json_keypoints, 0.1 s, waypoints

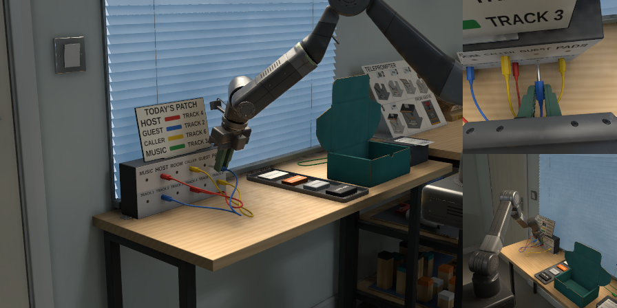R 666 325 108, 37 2 -93, 7 -100 0, 14. Base. Camera -649 1479 552, 72 -65 -23, -67 -74 -1
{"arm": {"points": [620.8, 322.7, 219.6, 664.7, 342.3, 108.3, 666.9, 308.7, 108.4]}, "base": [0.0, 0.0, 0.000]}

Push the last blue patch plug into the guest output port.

{"arm": {"points": [633.1, 322.9, 219.1, 676.8, 336.8, 107.7, 678.4, 316.5, 107.7]}, "base": [0.1, 0.0, 0.000]}
